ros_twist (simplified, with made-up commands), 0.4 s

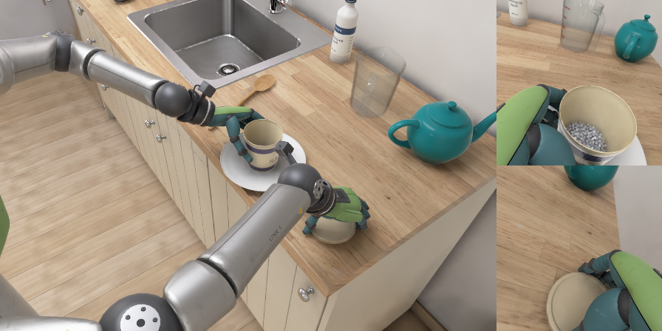R 691 144 925, -2 7 -100, 95 32 0, 91, tips 14 -6 125, 21 102 126, 4 99 125, -12 96 122, -27 98 106. L 554 328 960, 55 -52 -66, -67 -74 2, 71, tips 17 -5 124, 21 -91 125, 4 -90 125, -13 -84 122, -28 -85 109. Camera 498 -331 1630, 3 67 -74, 100 -4 0

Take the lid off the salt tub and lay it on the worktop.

right_twist: {linear: {x: 0.002, y: -0.002, z: 0.010}, angular: {x: 0.00, y: 0.00, z: 0.00}}
right_gripper: {position: 0.096}
right_thumb: {thumb_x: 0.000, thumb_y: -0.014, thumb_z: -0.002}
right_index: {index_x: 0.001, index_y: 0.014, index_z: -0.005}
right_middle: {middle_x: -0.001, middle_y: 0.013, middle_z: 0.000}
right_ring: {ring_x: 0.000, ring_y: 0.010, ring_z: 0.000}
right_little: {little_x: 0.000, little_y: 0.007, little_z: -0.003}
left_twist: {linear: {x: -0.006, y: 0.003, z: 0.006}, angular: {x: 0.00, y: 0.00, z: 0.00}}
left_gripper: {position: 0.077}
left_thumb: {thumb_x: 0.000, thumb_y: 0.021, thumb_z: 0.000}
left_index: {index_x: 0.000, index_y: -0.013, index_z: 0.000}
left_middle: {middle_x: 0.000, middle_y: -0.014, middle_z: 0.000}
left_ring: {ring_x: 0.000, ring_y: -0.010, ring_z: 0.000}
left_little: {little_x: 0.000, little_y: -0.008, little_z: 0.000}
